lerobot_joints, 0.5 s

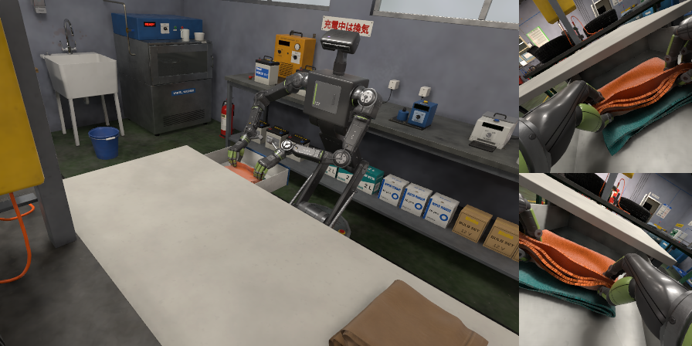R joints 10 59 -47 101 -12 -19 87, 464 -277 714, 32 26 -91, 94 4 34, 4, tips 16 37 124, 21 57 126, 6 56 125, -13 51 122, -28 50 109. L joints 23 2 -70 84 -31 -64 86, 451 -115 714, 34 -21 -92, -94 -4 -34, 4, tips 16 -39 124, 20 -58 126, 1 -56 126, -13 -52 123, -28 -51 109. Torso joints 396. Base. Camera 1542 953 1549, -63 -61 -47, -72 69 8
{"right_j1.pos": 9.7, "right_j2.pos": 59.3, "right_j3.pos": -47.4, "right_j4.pos": 100.9, "right_j5.pos": -12.1, "right_j6.pos": -19.2, "right_j7.pos": 86.7, "right_grip.pos": 4, "right_thumb_x.pos": 16.4, "right_thumb_y.pos": 37.5, "right_thumb_z.pos": 124.0, "right_index_x.pos": 21.5, "right_index_y.pos": 57.2, "right_index_z.pos": 126.4, "right_middle_x.pos": 5.6, "right_middle_y.pos": 56.1, "right_middle_z.pos": 125.2, "right_ring_x.pos": -13.0, "right_ring_y.pos": 50.6, "right_ring_z.pos": 122.3, "right_little_x.pos": -27.9, "right_little_y.pos": 50.2, "right_little_z.pos": 109.2, "left_j1.pos": 23.4, "left_j2.pos": 1.5, "left_j3.pos": -69.8, "left_j4.pos": 84.4, "left_j5.pos": -31.2, "left_j6.pos": -64.5, "left_j7.pos": 85.7, "left_grip.pos": 4, "left_thumb_x.pos": 16.5, "left_thumb_y.pos": -38.5, "left_thumb_z.pos": 123.8, "left_index_x.pos": 20.3, "left_index_y.pos": -57.8, "left_index_z.pos": 126.1, "left_middle_x.pos": 1.5, "left_middle_y.pos": -56.3, "left_middle_z.pos": 125.6, "left_ring_x.pos": -12.7, "left_ring_y.pos": -52.1, "left_ring_z.pos": 122.7, "left_little_x.pos": -27.5, "left_little_y.pos": -50.6, "left_little_z.pos": 109.3, "t1.pos": 396.1, "forward.pos": 0.0, "left.pos": 0.0, "turn_left.pos": 0.0}

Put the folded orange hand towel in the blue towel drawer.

{"right_j1.pos": 10.0, "right_j2.pos": 59.9, "right_j3.pos": -47.8, "right_j4.pos": 101.7, "right_j5.pos": -11.3, "right_j6.pos": -19.8, "right_j7.pos": 86.6, "right_grip.pos": 0, "right_thumb_x.pos": 15.1, "right_thumb_y.pos": 37.7, "right_thumb_z.pos": 123.0, "right_index_x.pos": 20.9, "right_index_y.pos": 57.8, "right_index_z.pos": 124.9, "right_middle_x.pos": 3.9, "right_middle_y.pos": 58.7, "right_middle_z.pos": 124.8, "right_ring_x.pos": -12.7, "right_ring_y.pos": 59.2, "right_ring_z.pos": 122.1, "right_little_x.pos": -27.3, "right_little_y.pos": 58.9, "right_little_z.pos": 109.1, "left_j1.pos": 23.4, "left_j2.pos": 1.6, "left_j3.pos": -69.6, "left_j4.pos": 85.2, "left_j5.pos": -30.8, "left_j6.pos": -65.1, "left_j7.pos": 85.1, "left_grip.pos": 0, "left_thumb_x.pos": 15.2, "left_thumb_y.pos": -37.6, "left_thumb_z.pos": 122.9, "left_index_x.pos": 20.8, "left_index_y.pos": -57.8, "left_index_z.pos": 124.6, "left_middle_x.pos": 4.2, "left_middle_y.pos": -58.5, "left_middle_z.pos": 124.5, "left_ring_x.pos": -12.7, "left_ring_y.pos": -59.8, "left_ring_z.pos": 121.7, "left_little_x.pos": -27.5, "left_little_y.pos": -60.8, "left_little_z.pos": 109.3, "t1.pos": 396.0, "forward.pos": 0.0, "left.pos": 0.0, "turn_left.pos": 0.0}
